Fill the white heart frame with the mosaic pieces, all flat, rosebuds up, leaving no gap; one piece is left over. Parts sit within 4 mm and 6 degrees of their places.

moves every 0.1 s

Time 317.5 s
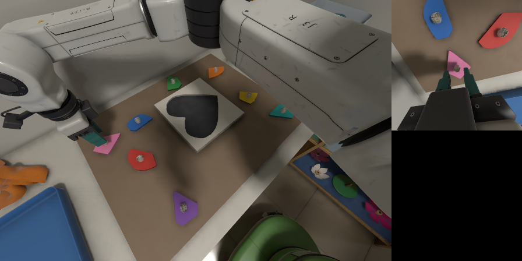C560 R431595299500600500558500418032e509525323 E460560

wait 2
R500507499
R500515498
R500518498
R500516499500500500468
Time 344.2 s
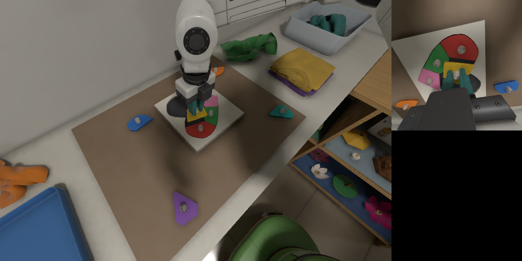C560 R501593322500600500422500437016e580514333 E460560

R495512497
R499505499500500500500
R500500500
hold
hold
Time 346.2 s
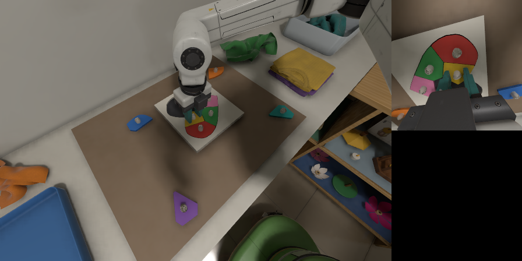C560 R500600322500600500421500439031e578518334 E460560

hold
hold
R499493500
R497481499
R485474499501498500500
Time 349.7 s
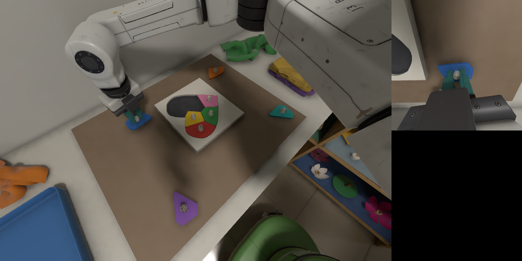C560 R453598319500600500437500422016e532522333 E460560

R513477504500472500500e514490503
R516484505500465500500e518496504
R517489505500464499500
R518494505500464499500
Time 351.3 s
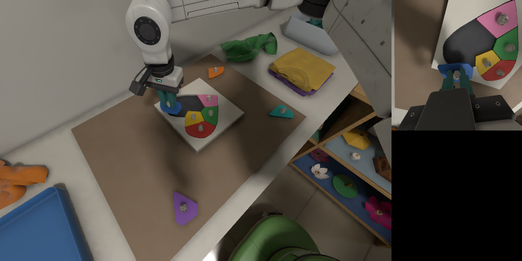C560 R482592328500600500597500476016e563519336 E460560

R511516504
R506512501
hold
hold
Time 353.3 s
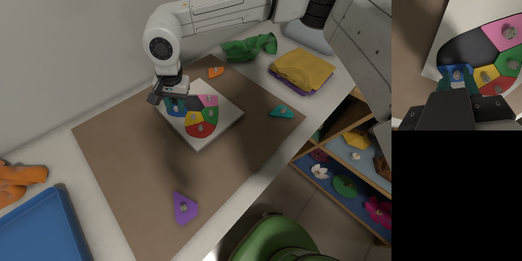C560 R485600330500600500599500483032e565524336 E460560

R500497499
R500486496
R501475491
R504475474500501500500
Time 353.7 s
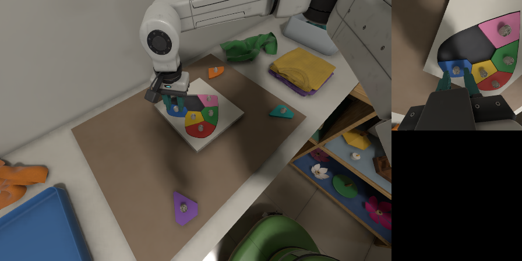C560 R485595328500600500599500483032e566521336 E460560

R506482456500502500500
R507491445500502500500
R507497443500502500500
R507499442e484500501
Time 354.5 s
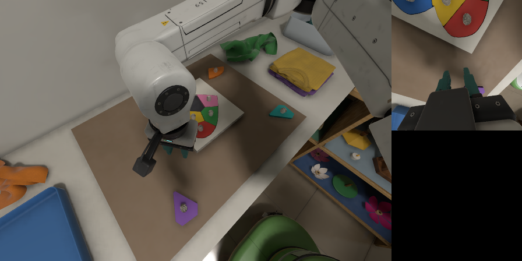C560 R491591284500600501597500478032e552518336 E460560

R507509443499502500500
R507506446499502500500
R507503449500502500500
R505502459
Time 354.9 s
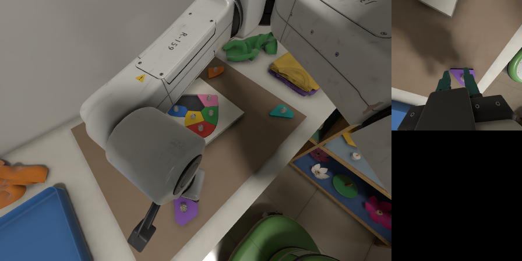C560 R494594261500600501597500475032e532521333 E460560

R504502471
R502501485
hold
hold
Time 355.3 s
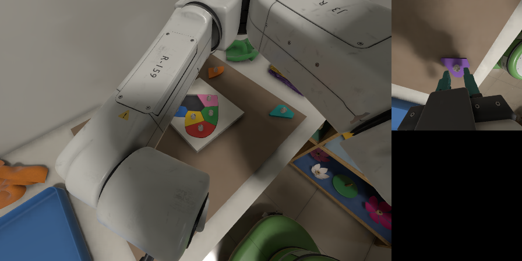C560 R495594254500600501597500474032e522522330 E460560

hold
R500507500
R500515500
R500518500
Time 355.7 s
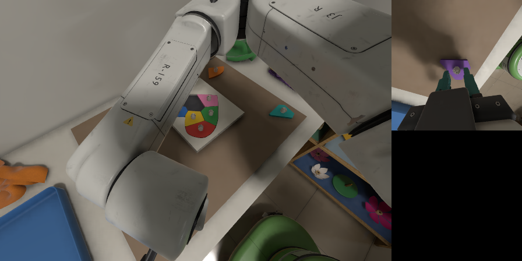C560 R495598254500600500597500475032e522524330 E460560

R500516500500500500468
R500511500
R500506500
hold
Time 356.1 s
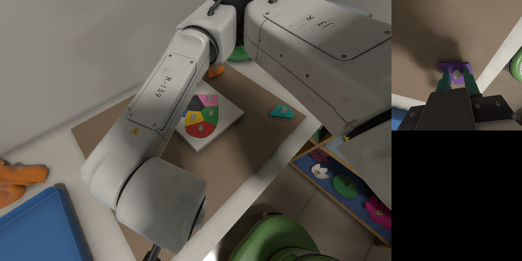C560 R495602254500600500597500475032e522528329 E460560

R500501500
hold
hold
hold
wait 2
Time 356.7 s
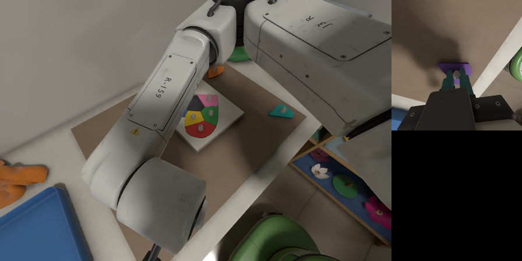C560 R494603254500600500597500474016e522528329 E460560

R501488504
R501477511500501500500
R503476527500504500500
R504483543500508500500
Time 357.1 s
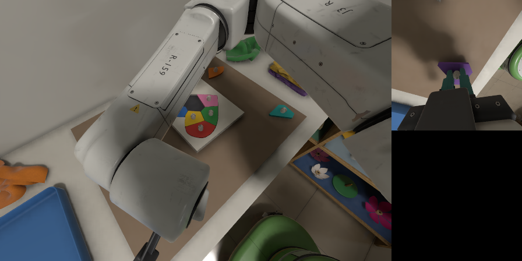C560 R495596259500600501596500472016e529522332 E460560

R505488553500511500500
R505491555500513500500
R504491556500514500500e560493503
R505491555500514500500
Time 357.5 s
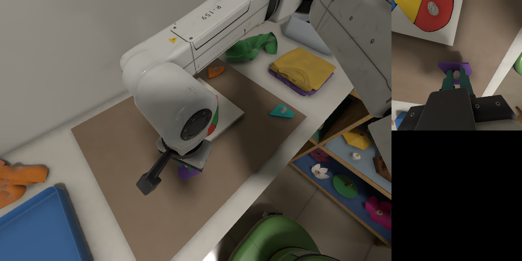C560 R497591281500600500590500456016e556517336 E460560

R505493555500514500500
R505497556500515500500
R505499556500515500500
R505500556501515500500
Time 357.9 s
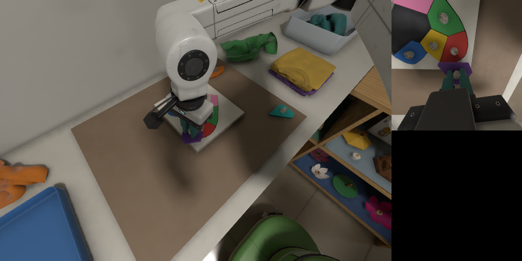C560 R499590304500600499579499438016e574516334 E460560

R505500556501514500500
R505501555501513500500
R504504552500511500500
R503508547500509500500
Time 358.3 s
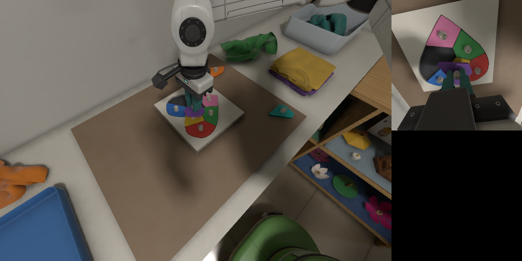C560 R500590327500600499566499425016e581517333 E460560

R503514533501505500500
R502517517
R500512506
hold
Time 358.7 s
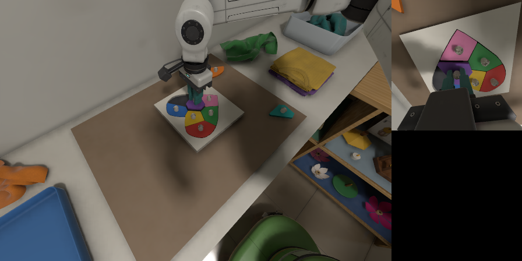C560 R501596336500600500562500422016e582520333 E460560

hold
hold
R500501500
R500503500500501500500
R500506500
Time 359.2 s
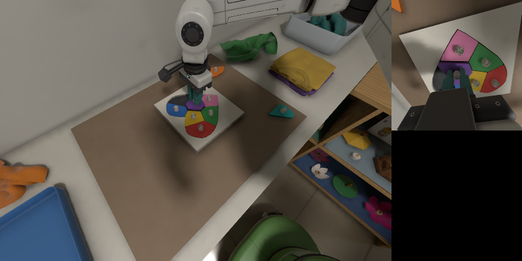C560 R501597337500600500562500422016e582520333 E460560

R500506499
R500506499
R500505500
R500503500
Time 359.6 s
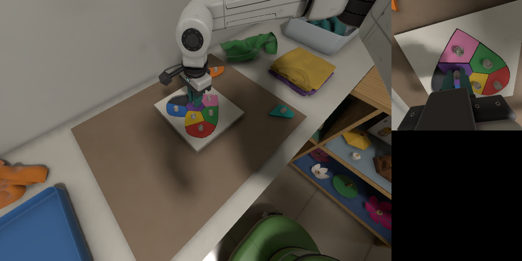C560 R501599336500600500562500421016e581522333 E460560

hold
hold
R500500500500500500515
hold
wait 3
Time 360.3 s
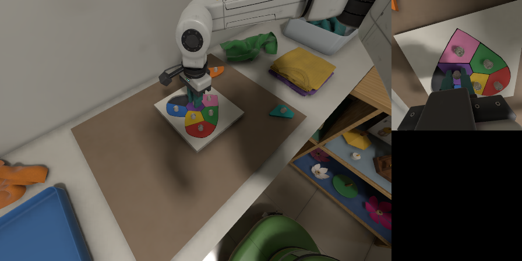C560 R501600336500600500562500421024e581522333 E460560

hold
hold
hold
R500494500
R501483502
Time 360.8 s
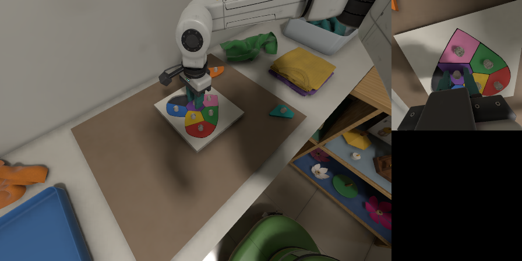C560 R501599336500600500562500421031e581522333 E460560

R506476511500504500500
R512476526500512500500
R517483539500521500500
R520492545500526500500
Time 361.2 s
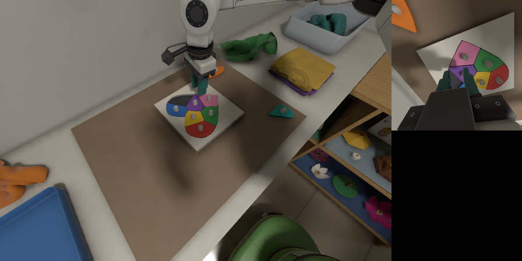C560 R505590346500600500549500413031e585517332 E460560

R522498546500529500500
R522500546500531500500
R521500547500531500500
R521500547501530500500
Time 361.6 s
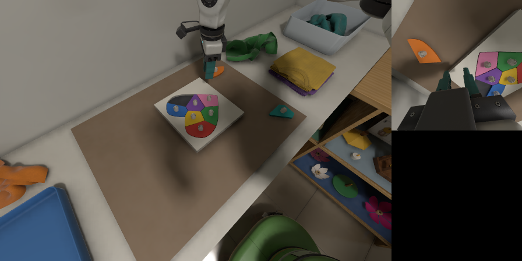C560 R514590365500600499507499400031e588518331 E460560

R521501545501526500500
R519503542501521500500
R515508533500514500500
R510512520500507500500
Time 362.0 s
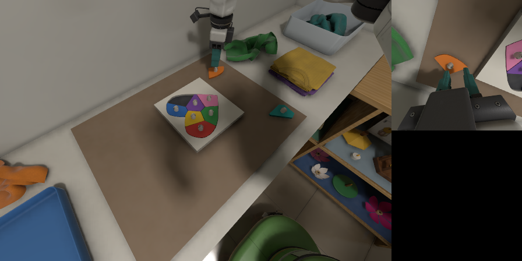C560 R522591382500600499476499403031e586520332 E460560

R505512509
R501506503
hold
R499499500501500500500
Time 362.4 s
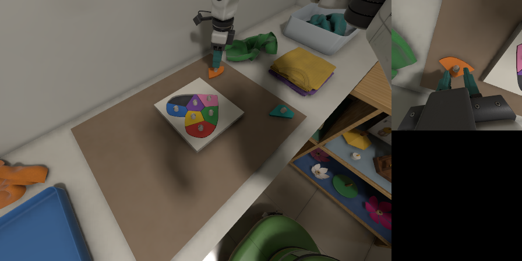C560 R523594385500600499475499403031e585522332 E460560

hold
hold
R500507500
R500515500
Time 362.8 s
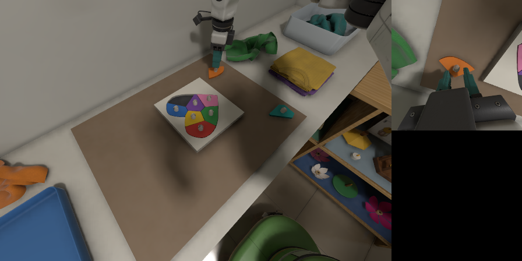C560 R523595385500600500474500403031e585522332 E460560

R500519500
R501516500500500500468
R501511500
R500506500
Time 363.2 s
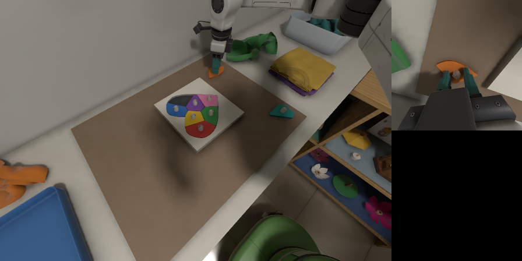C560 R523602385500600500474500403031e584526332 E460560

hold
hold
R500500500
hold
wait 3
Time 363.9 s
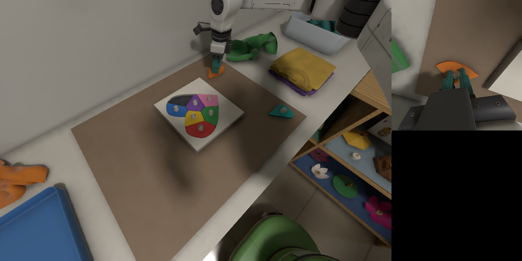C560 R523603385500600500474500403016e584527332 E460560

R499487499500499500500
R498474497500496500500
R493469491500484500500
R488476484500471500500
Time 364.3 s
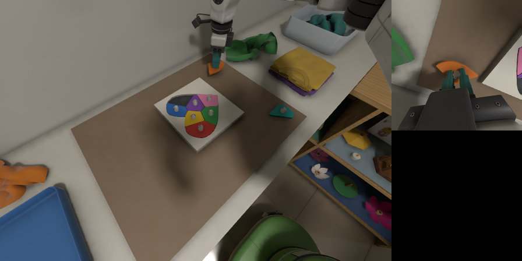C560 R522595383500600500484500401016e585522332 E460560

R483483480500464500500
R483490479500463500500
R483496479499463500500
R484498480499463500500
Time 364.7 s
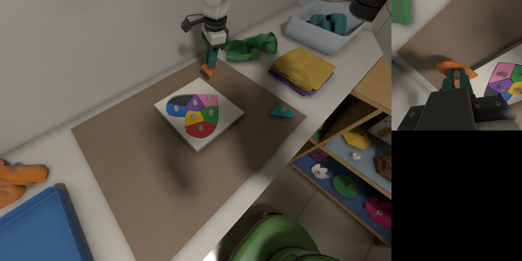C560 R515590375500600500535500406016e585519332 E460560

R485499481500463500500
R486499482500463500500
R486499482500463500500
R486500482500463500500
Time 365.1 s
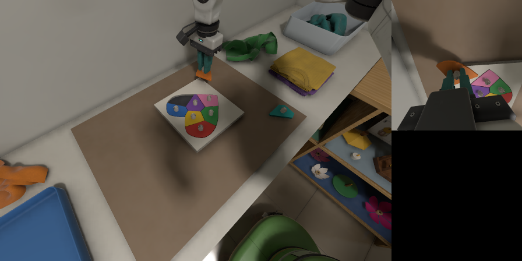C560 R509589367500600500578500438016e583519333 E460560

R486500482500463500500
R486500482500463500500
R485500482500464500500
R485500482500464500500
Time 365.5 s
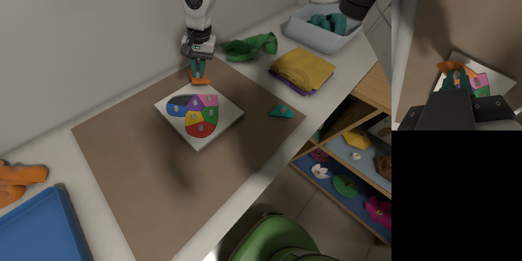C560 R503590360499600500599501486016e581519333 E460560

R485499481500463499500
R485499481500463499500
R484500480500463500500
R483501478499463500500
